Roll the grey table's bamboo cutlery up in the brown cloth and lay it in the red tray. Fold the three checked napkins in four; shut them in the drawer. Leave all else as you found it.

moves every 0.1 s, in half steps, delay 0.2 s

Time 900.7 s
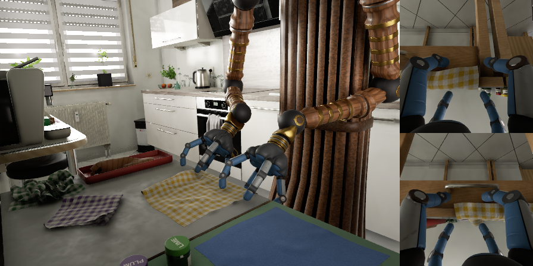C513 R493587478439564454506446416104t500438679i562500679m500562679r438500679e542522614 L525589427439565455579554471112t500567679i565500679m500435679r435500679e665524497

Rt500502500i497500500m500497500r502500500 L502496502t500495500i495500500m500505500r505500500
R502498502r503500500 L503496503t500495500i496500500m500504500r504500500
R503496505t500506499i491500499m500492499r509500499 L505494505t500499500i498500500m500502500r502500500
R503496505t500504500i496500500m500496500r504500500 L505494507t500495500i491500499m500509499r509500499
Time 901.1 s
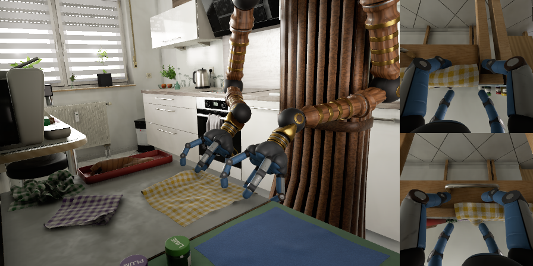C513 R493587478439564454506446416102t500439679i561500679m500561679r439500679e542522614 L525587427439565455579554471100t500561678i559500679m500441679r440500679e665523497

R503496505i497500500m500496500r503500500 L505494507i495500500m500504500r504500500
R503496505t500506500i492500499m500491499r508500499 L509496508i497500500m500503500r504500500
R503496505t500503500i496500500m500496500r504500500 L510498510t500496501i497500501m500503501r503500501
R503496505t500504501i497500501m500497501r503500501 L512498511t500496500
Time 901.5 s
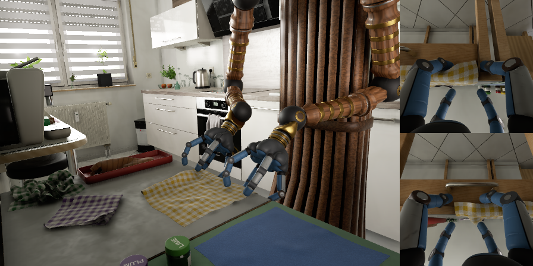C513 R494586479439564454506446416092t500444678i555500678m500555678r445500678e542522615 L526585428439565455579554471090t500556678i554500678m500446678r446500678e667523498

R503496505t500502500i498500500m500498500r502500500 L510498510t500495500i495500500m500504500r504500500
R502496502t500506499i491500498m500491498r509500498 L509496508t500495500i496500500m500504500r504500500
R502496502t500504500i496500500m500496500r504500500 L509494508t500497500i495500499m500505499r505500499
R503496505t500504501i497500501m500497501r503500501 L509494508i498500500m500502500r502500500
